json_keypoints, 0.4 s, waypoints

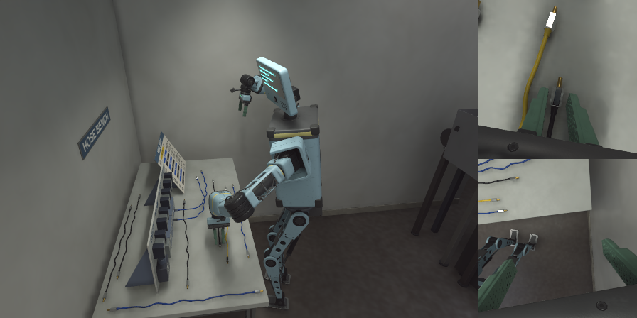R 356 -364 429, 14 7 -99, 44 -90 0, 110. L 301 416 21, -18 47 -86, 94 35 0, 25. Base. Camera -14 1429 1085, 19 -85 -49, -98 -22 1
{"right": {"points": [339.3, -372.4, 547.3, 327.0, -306.2, 428.6, 384.5, -422.7, 428.7]}, "left": {"points": [322.8, 359.1, 124.3, 322.2, 423.5, 20.6, 280.5, 408.0, 20.8]}, "base": [0.0, 0.0, 0.000]}

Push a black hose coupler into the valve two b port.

{"right": {"points": [339.4, -372.5, 547.2, 327.1, -306.2, 428.5, 384.6, -422.8, 428.7]}, "left": {"points": [321.8, 359.1, 120.6, 321.4, 423.4, 16.9, 279.7, 407.9, 17.0]}}
